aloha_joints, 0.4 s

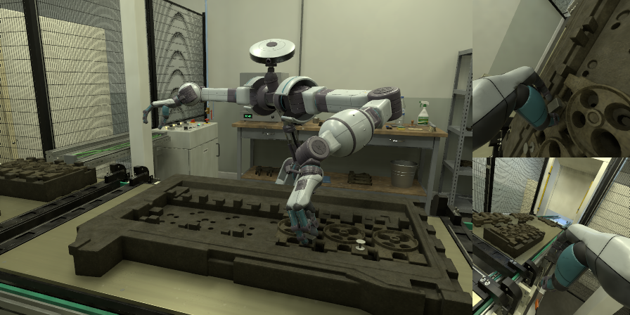R joints 110 62 -87 131 32 -90 102, 697 -258 1171, 42 0 -91, 78 -50 37, 65, tips 22 15 153, 29 101 154, 5 101 155. L joints 92 98 -89 90 -125 47 -149, 512 886 970, -16 30 -94, -90 -44 1, 22, tips 22 -29 153, 22 -89 154, 9 -54 84. Torso joints 498. Camera 1097 1595 1411, -43 -87 -23, -90 44 0
[1.606, 1.712, -1.552, 1.575, -2.178, 0.820, -2.605, 0.19, 0.022, -0.029, 0.153, 0.022, -0.089, 0.154, 0.009, -0.054, 0.084, 1.926, 1.080, -1.518, 2.279, 0.556, -1.577, 1.774, 0.55, 0.022, 0.015, 0.153, 0.029, 0.101, 0.154, 0.005, 0.101, 0.155, 0.498]

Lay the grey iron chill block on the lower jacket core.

[1.607, 1.714, -1.544, 1.579, -2.174, 0.828, -2.611, 0.20, 0.022, -0.028, 0.153, 0.022, -0.089, 0.154, 0.009, -0.055, 0.093, 1.926, 1.080, -1.518, 2.280, 0.556, -1.577, 1.774, 0.55, 0.023, 0.016, 0.153, 0.029, 0.101, 0.154, 0.005, 0.101, 0.155, 0.498]
